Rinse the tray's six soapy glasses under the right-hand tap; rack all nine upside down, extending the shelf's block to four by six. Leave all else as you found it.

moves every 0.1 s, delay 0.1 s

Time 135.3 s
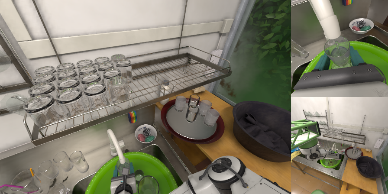C538 R473660318484549586598500519060e558598283 E485538

hold
hold
hold
hold
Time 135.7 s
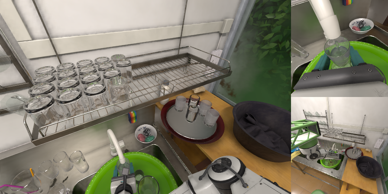C538 R473660318484549586598500519060e558598283 E485538

hold
hold
hold
hold
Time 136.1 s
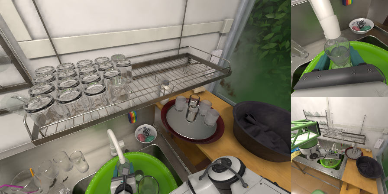C538 R473660318484549586598500519060e558598283 E485538

hold
hold
hold
hold
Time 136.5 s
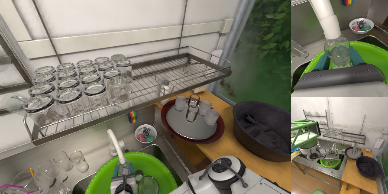C538 R473660318484549586598500519060e558598283 E485538

hold
hold
hold
hold
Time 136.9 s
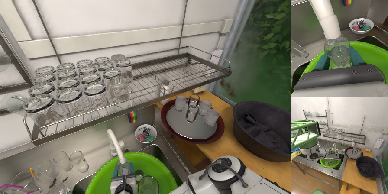C538 R473660318484549586598500519060e558598283 E485538

hold
hold
hold
hold
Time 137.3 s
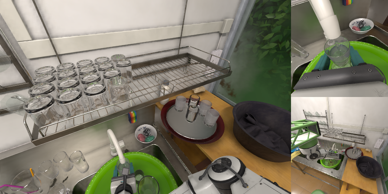C538 R473660318484549586598500519060e558598283 E485538

hold
hold
hold
hold
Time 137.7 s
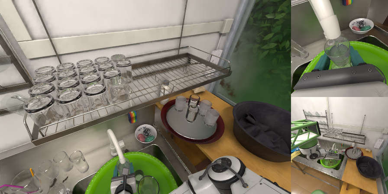C538 R473660318484549586598500519060e558598283 E485538

hold
hold
hold
hold
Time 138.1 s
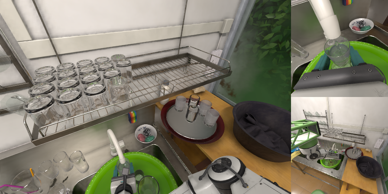C538 R473660318484549586598500519060e558598283 E485538

hold
hold
hold
hold
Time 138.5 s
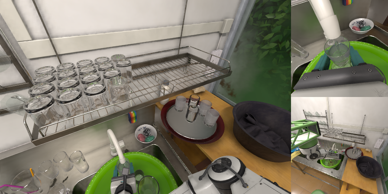C538 R473660318484549586598500519060e558598283 E485538

hold
hold
hold
hold
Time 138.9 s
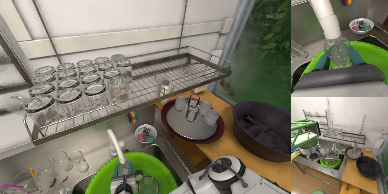C538 R473660318484549586598500519060e558598283 E485538

hold
hold
hold
hold
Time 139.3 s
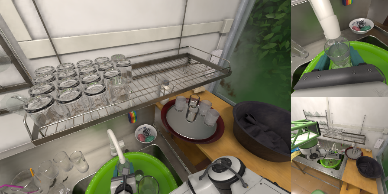C538 R473660318484549586598500519060e558598283 E485538

hold
hold
hold
hold
